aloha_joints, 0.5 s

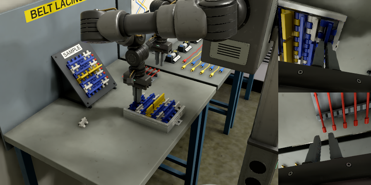R joints 83 28 -118 95 -59 -9 -114, 494 -231 68, 0 0 -100, 100 0 0, 18. L joints 80 14 -116 106 -65 -17 90, 414 115 67, 0 0 -100, 100 -1 0, 5. Torso joints 906. Base. Camera -181 1057 815, 44 -71 -54, -85 -53 0
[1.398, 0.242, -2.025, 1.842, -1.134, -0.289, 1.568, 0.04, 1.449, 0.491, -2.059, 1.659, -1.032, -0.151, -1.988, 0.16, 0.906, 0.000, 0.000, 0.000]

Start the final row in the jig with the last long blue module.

[1.375, 0.240, -2.032, 1.813, -1.119, -0.301, 1.543, 0.00, 1.449, 0.489, -2.059, 1.655, -1.032, -0.149, -1.990, 0.16, 0.905, 0.000, 0.000, 0.000]
